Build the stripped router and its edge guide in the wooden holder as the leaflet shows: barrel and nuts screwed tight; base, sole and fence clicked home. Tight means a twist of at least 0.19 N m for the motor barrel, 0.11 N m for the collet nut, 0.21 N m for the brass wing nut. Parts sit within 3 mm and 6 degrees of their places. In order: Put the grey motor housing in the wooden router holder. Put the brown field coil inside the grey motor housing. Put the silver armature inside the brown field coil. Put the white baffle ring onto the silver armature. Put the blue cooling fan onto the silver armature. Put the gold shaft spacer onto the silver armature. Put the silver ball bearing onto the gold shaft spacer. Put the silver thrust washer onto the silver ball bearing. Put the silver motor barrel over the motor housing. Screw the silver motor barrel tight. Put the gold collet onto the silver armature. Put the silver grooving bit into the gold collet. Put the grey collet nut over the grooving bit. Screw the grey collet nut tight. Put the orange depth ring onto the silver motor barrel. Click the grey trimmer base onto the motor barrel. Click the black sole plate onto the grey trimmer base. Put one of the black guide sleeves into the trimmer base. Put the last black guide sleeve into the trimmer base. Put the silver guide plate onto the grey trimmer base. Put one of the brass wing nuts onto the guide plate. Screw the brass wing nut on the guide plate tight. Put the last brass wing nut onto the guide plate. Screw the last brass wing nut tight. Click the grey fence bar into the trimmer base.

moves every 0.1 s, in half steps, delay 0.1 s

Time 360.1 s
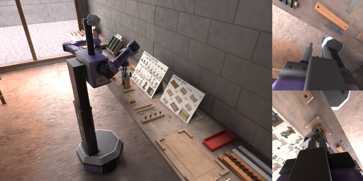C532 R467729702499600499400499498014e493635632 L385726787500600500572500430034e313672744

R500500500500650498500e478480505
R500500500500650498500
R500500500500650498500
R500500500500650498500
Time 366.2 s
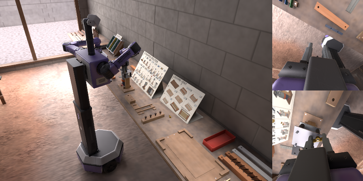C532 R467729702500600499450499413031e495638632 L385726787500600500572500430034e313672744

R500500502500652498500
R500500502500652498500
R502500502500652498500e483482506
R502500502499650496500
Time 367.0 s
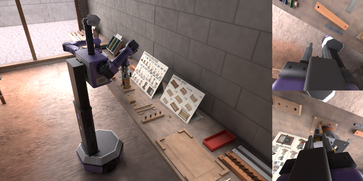C532 R467729702499600500423500564031e491634632 L385726787500600500572500430034e313672744

R502500500500652498500
R500500500498652498500
R500500500498652498500
R500500500498648498500e467478511
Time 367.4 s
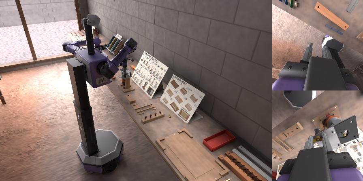C532 R467729702500600500494500600031e488630633 L385726787500600500572500430034e313672744

R500500500498638498500
R500500500498622498500
R500500500498584500500
hold
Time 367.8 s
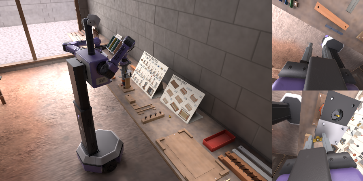C532 R467729702500600500559500581031e483627634 L385726787500600500572500430034e313672744

R502500498500520500500
hold
hold
hold
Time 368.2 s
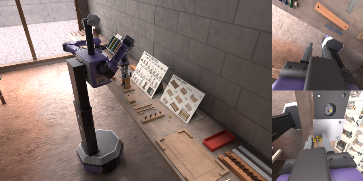C532 R467729702500600500579500561031e482626635 L385726787500600500572500430034e313672744

hold
R500500500498498500512
R500500500498494500500
R500500500498466500500
R500500498500432500500
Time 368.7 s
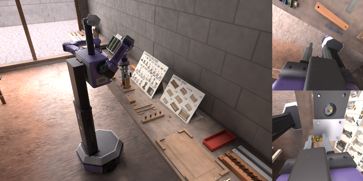C532 R467729702500600500578500562031e482626635 L385726787500600500572500430034e313672744

R500500498500396500500e520514495
R500500498498372500500
R502500500498358500500
R500500500498352500500
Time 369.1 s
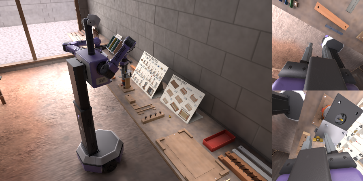C532 R467729702500600499535500594043e485628634 L385726787500600500572500430034e313672744

R500500500500350502500e525520494
R500500500500350502500
R500500500500350502500
R500500500500350502500
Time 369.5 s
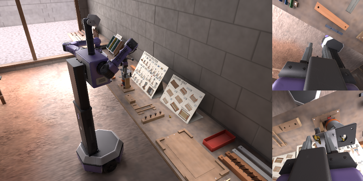C532 R467729702500600499455501590043e489632633 L385726787500600500572500430034e313672744

R502500500500350500500
R500500500500350500500e514514496
R500500500500350500500
R500500500500348502500
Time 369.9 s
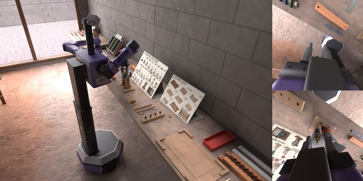C532 R467729702500600499408501538043e492635632 L385726787500600500572500430034e313672744

R500500500500348502500
R500500498498350502500
R500500498500350500500e506508499
R500500500500350500500
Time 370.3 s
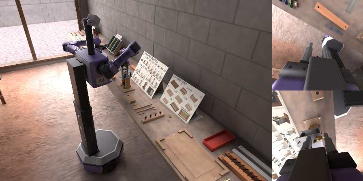C532 R467729702500600499414500449043e495637632 L385726787500600500572500430034e313672744

R500500500500350500500
R500500500498350502500
R502500500498350502500
R502500500500350502500
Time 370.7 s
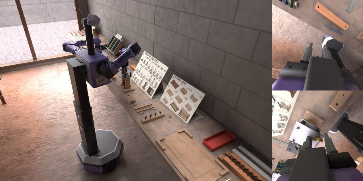C532 R467729702500600499478499402043e496639632 L385726787500600500572500430034e313672744

R500500500500360502500e504504499
R500500498500378500500
R500500498500416500500
hold
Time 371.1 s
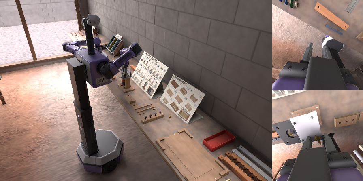C532 R467729702500600500550500413043e497640631 L385726787500600500572500430034e313672744

R500500500
hold
hold
hold
R500500500500500500460
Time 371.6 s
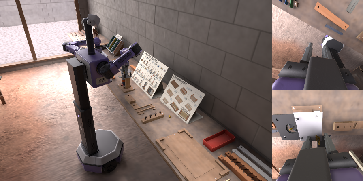C532 R467729702500600500561500421043e497640631 L385726787500600500572500430034e313672744

R500500500500500500460
R500500500500500500460
R500500500500506500486
R500500500500534500500
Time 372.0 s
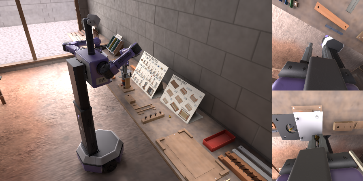C532 R467729702500600500561500421013e497640631 L385726787500600500572500430034e313672744

R500500500500568500500
R500500500500604498500
R500500500500628498500
R500500500500642498500e490488501
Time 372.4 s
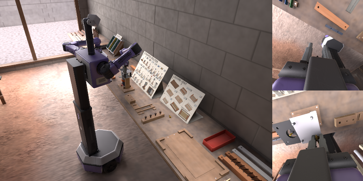C532 R467729702500600500543500410013e497640631 L385726787500600500572500430034e313672744

R500500500500650498500
R500500500500652498500
R500500500500652498500
R500500500500652500500
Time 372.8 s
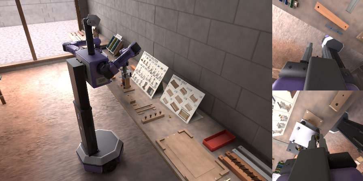C532 R467729702500600499459499409013e495638632 L385726787500600500572500430034e313672744

R500500500502652500500e488486502
R500500500502652498500
R500500500500652498500
R500500500500654498500
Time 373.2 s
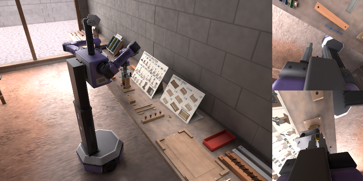C532 R467729702500600499409500459013e494637632 L385726787500600500572500430034e313672744

R502500500500654498500
R502500500500654498500e482480504
R502500500500654498500
R502500500500654498500
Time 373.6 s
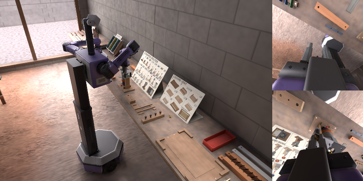C532 R467729702500600500413500549013e492635632 L385726787500600500572500430034e313672744

R502500500500648498500
R502500500500618498500
R502500500500584498500e482486504
R502500500498556500500
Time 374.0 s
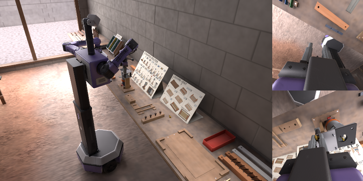C532 R467729702500600500473500596013e490632633 L385726787500600500572500430034e313672744

R502500500500544500500
R502500500500540498500
R502500500500536498500
R502500500500526500500
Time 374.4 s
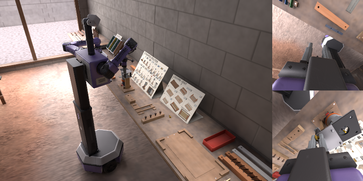C532 R467729702500600500499500600013e488631633 L385726787500600500572500430034e313672744

hold
hold
hold
hold
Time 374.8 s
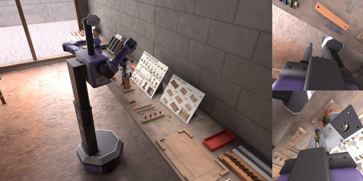C532 R467729702500600500512500599013e488630633 L385726787500600500572500430034e313672744

R500500500500502500530
R500500500500496500500
R500500500500468500500
R500500500498432500500
R500500500498396500500
